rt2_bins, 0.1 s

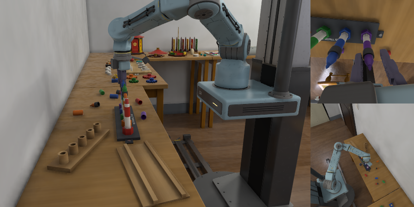R 545 72 121, 0 0 -100, 30 -95 0, 33. Base. Camera 595 1098 361, -16 -94 -30, -99 17 0

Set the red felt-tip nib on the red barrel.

0 126 127 140 128 129 130 138 128 128 128
